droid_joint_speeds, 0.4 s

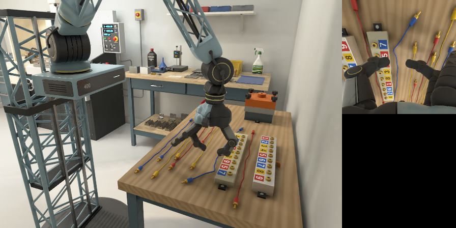R joints 27 46 28 112 -40 32 -144, 664 -60 957, -1 -1 -100, -99 14 1, 38, tips 0 -35 162, 30 125 157, 0 26 160, -30 122 160. Torso joints 649. Base. Camera 775 -762 1350, -32 88 -35, 94 34 0

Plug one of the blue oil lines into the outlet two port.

[0.01, -0.03, 0.02, 0.01, 0.02, 0.02, -0.01, 0.79, 0.000, 0.002, -0.002, 0.000, 0.000, 0.000, 0.000, 0.000, 0.000, 0.000, 0.000, 0.000, 0.001, 0.000, 0.000, 0.000]
